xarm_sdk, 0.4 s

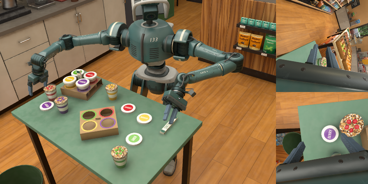R 497 -531 151, 5 -29 -96, -99 9 -8, 104. L 588 307 238, 91 -1 -41, 31 -66 69, 24. Base. Camera 1454 598 1048, -73 -36 -58, -40 91 -6
right.set_servo_cartesian([497.0, -531.2, 151.1, -175.3, -16.3, -96.4])
right.set_gripper_position(800)
left.set_servo_cartesian([588.2, 306.5, 238.4, 121.2, -36.7, 69.6])
left.set_gripper_position(185)
base.move(0.0, 0.0, 0.0)

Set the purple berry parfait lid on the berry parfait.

right.set_servo_cartesian([484.3, -524.0, 133.7, -176.8, -13.0, -112.4])
left.set_servo_cartesian([588.4, 306.6, 238.2, 121.2, -36.7, 69.6])
base.move(0.0, 0.2, 0.0)
